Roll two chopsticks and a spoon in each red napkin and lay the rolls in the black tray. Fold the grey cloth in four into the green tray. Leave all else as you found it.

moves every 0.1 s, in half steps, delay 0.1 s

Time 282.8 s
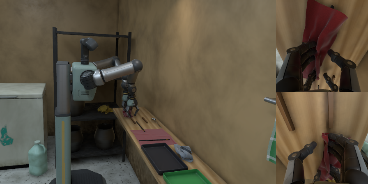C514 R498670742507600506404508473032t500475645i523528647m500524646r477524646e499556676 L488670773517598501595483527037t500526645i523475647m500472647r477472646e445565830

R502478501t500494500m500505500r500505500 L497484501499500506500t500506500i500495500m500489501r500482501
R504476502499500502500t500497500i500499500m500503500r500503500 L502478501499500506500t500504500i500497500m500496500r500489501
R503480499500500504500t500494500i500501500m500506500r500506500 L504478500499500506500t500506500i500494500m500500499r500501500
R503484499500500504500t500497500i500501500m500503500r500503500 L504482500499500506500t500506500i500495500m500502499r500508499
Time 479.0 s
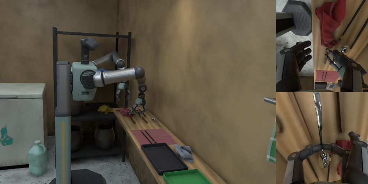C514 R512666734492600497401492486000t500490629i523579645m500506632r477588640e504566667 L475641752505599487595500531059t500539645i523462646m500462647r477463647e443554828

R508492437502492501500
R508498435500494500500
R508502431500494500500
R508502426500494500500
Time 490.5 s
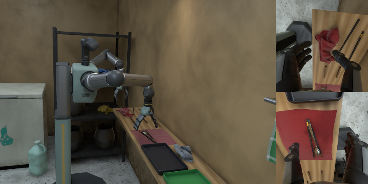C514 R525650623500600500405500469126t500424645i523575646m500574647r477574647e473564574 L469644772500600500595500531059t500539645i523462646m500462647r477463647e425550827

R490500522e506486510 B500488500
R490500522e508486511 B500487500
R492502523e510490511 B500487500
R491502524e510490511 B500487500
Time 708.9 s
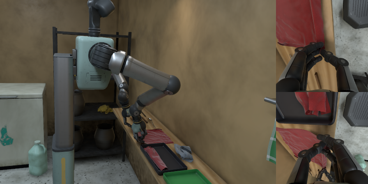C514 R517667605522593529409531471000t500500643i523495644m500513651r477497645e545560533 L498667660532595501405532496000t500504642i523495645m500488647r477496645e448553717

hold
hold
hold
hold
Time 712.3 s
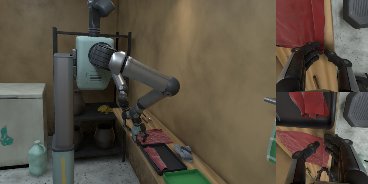C514 R517670605522593529409531471013t500484645i523515647m500515647r477515646e544562533 L498672661532595501405532496013t500516645i523485647m500485647r477485647e448555716

Rt500497500i500502500m500502500r500502500 Lt500505501i500498500m500498500r500498500
R496502498t500498500 L496500498
R497502496t500497500i500504500m500504500r500503500 L496500500t500508501i500496500m500497500r500496500
R495500496t500499500i500502500m500502500r500501500 L496500500t500506501i500499500m500499500r500499500
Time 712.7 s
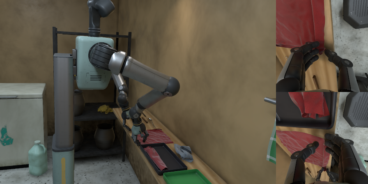C514 R517670605522593529409531471017t500482645i523516647m500516647r477516647e544562533 L498672661532595501405532496016t500517645i523484647m500484647r477484647e448555717

R495496496t500497500i500504500m500503500r500503500 L494498499t500508501i500497500m500497500r500497500
R495494497t500498500i500501500m500501500r500502500e502492505 L492494498i500499500m500498500r500499500
R493488497t500496500i500503500m500503500r500504500 L491488500t500507500i500496500m500496500r500496500
R491482496t500499500i500501500m500501500r500501500 L491482500t500501500i500498500m500498500r500498500
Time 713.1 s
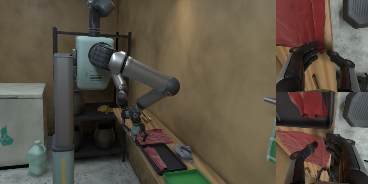C514 R516669604522593529409531471022t500479645i523519647m500519647r477519647e544561533 L496671661532595501405532496025t500524645i523481647m500481647r477481647e447554717

R494478495t500497500i500503500m500503500r500503500 L491478500i500496500m500497500r500496500
R495474496 L493474501
R499470497496500503500i500502500 L497468505500500504500i500498500r500498500
R504464497493500506500 L502462505498500508500e506470507
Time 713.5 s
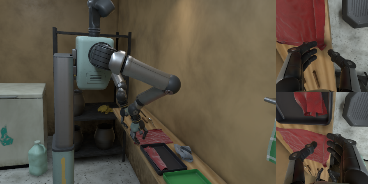C514 R515664604522593530409531471027t500477645i523522647m500522647r477522647e545559533 L495666661532595501405532496030t500525645i523478647m500478647r477478647e443552718

R507458499491502509500t500499500 L506456507497500512500e513466506
R512452499489502510500 L507450508496500514500e514466502
R510456498489502510500 L507454508496500514500
R507462499491502509500 L506460507497500512500
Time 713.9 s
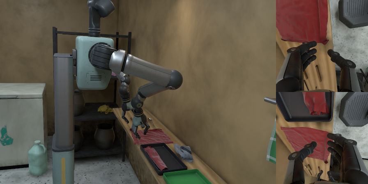C514 R517653603516596522407522470029t500476645i523523647m500522647r477523647e548550534 L496655663523597498403523496030t500525645i523477647m500477647r477477647e445543720

R504480497493500506500 L503478504498500508500
R501496498496500503500
hold
hold
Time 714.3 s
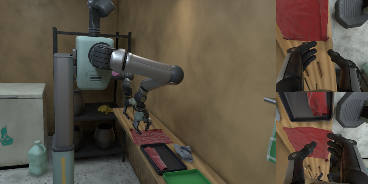C514 R518649603512598518406517470029t500475645i523523647m500522647r477523647e548548535 L497650664519598497402519495030t500525645i523477647m500477647r477477647e446542720

R501500494 L499502502502508501500
R505500489499500502500m500501500r500501500 L501502507504514500500
R509500486497500501500 L502500510504518500500
R511500485497500501500 L500500509504520500500
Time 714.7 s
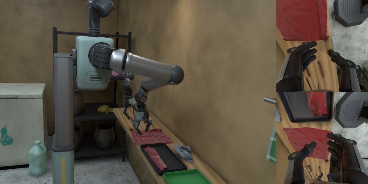C514 R519649602511598518406516470030t500475645i523523647m500523647r477523647e549547533 L497651666518598497402518503030t500525645i523477647m500477647r477477647e446541720

R513500482496500503500 L502502510504520500500
R513500482496500505500t500499500i500501500 L502502510504522500500
R514500480495502502500 L501502512504524500500
R515498478495502502500 L502502514506526501500
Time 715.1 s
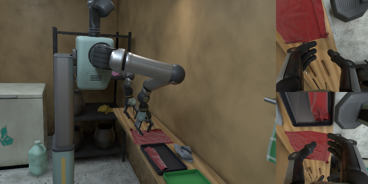C514 R522649598509599515406513469030t500475645i523523647m500523647r477524647e549545530 L498651668517598497404518519030t500525645i523477647m500477647r477477647e444541720

R517498479496500505500 L502500514505526503500
R517498479496500505500m500501500r500501500 L503500512505526503500
R517500477495500502500 L502502514506528501500e502490501
R517500477495500502500 L501502516506530501500e502488501
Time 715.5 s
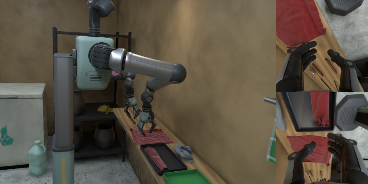C514 R525648595507599511405510469031t500475645i523524647m500523647r477524647e550544527 L498651671516599497408515537030t500525645i523477647m500477647r477477647e444540720

R517498477494500504500 L501502516504530500500
R516498476494500504500t500499500i500501500 L501502516504532500500
R515500478496500503500 L502502519506532501500
R517500479496500503500 L502502519505532503500
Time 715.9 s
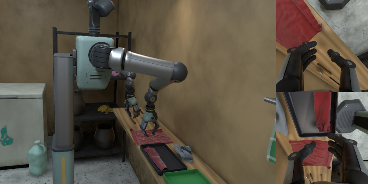C514 R529648590505600507405506469032t500474645i523524647m500524647r477524647e550542524 L499651675515599497419514558030t500525645i523477647m500477647r477477647e444538721

R517498479494500504500 L503500517505532503500
R514498480m500501500 L505500518506534501500
R512500484496500503500 L502502519506536501500
R510500485496500503500 L502502519506536501500
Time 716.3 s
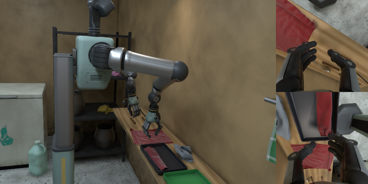C514 R533647585502600504405503469033t500474645i523524647m500524647r477524647e550541521 L500651680513599498437510577030t500525645i523477647m500477647r477477647e443537721

R510500485496500503500 L502502519505536503500
R509500486497500501500t500499500i500501500r500501500 L502502519505536503500e507492499
R507500490497500501500e501490503 L504502520506536501500e506488501
R503502493 L504500520504536500500
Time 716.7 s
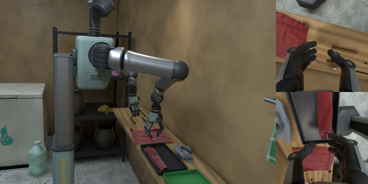C514 R535647582500600501405501469034t500474645i523525647m500525647r477525647e550540519 L501651684511599498460506592030t500525645i523477647m500477647r477477647e444536721

L503500521504536502500
R499502497 L501502521505536503500
L502502519505536503500e495506502
L504502520504536502500
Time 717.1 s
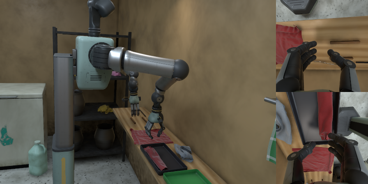C514 R536647582500600500405500469034t500473645i523525647m500525647r477525647e550539519 L502651689509600499487502599030t500525645i523477647m500477647r477477647e444535721

L504502520504536502500
L504500520504536502500
L504500520504536502500
L503502517504536502500
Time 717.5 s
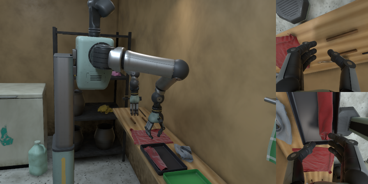C514 R536647582500600500405500469034t500473645i523525647m500525647r477525647e550539519 L503651694507600499519500598030t500525645i523477647m500477647r477477647e444536721

L503502517504536500500
L502500519504534502500
L502500519504534502500
L503502517504534502500
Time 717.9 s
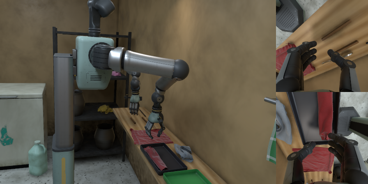C514 R536647582500600500405500469034t500473645i523525647m500525647r477525647e550539519 L504651699505600499545498589030t500525645i523477647m500477647r477477647e444535721

L502502519504532502500e500502500
L503500517502530501500
L501502516501530503500
L502502514502530501500
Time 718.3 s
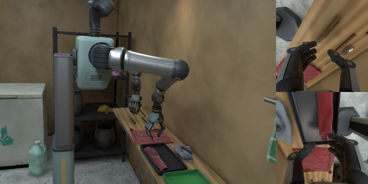C514 R536647582500600500405500469034t500473645i523525647m500525647r477525647e550539519 L505651703504600500563498578030t500525645i523477647m500477647r477477647e445535721

L502502514502530501500
L502500514502528501500
L502500514502528501500
L500502513501526503500
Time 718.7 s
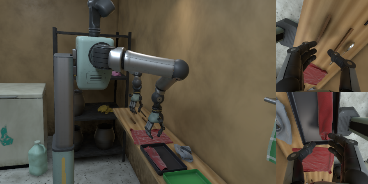C514 R536647582500600500405500469034t500473645i523525647m500525647r477525647e550539519 L506652707503600500581498559030t500525645i523477647m500477647r477477647e446535721

L501502512501524503500
L503500512502522501500
L502500510502522501500e503506499
L502500510502520501500e503508499
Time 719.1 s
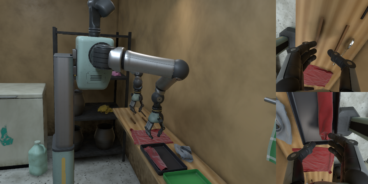C514 R536647582500600500405500469034t500473645i523525647m500525647r477525647e550539519 L506652710501600500590499543030t500525645i523477647m500477647r477477647e447535720

L499502511502518501500
L501500507500516500500
L499500502500510500500
hold
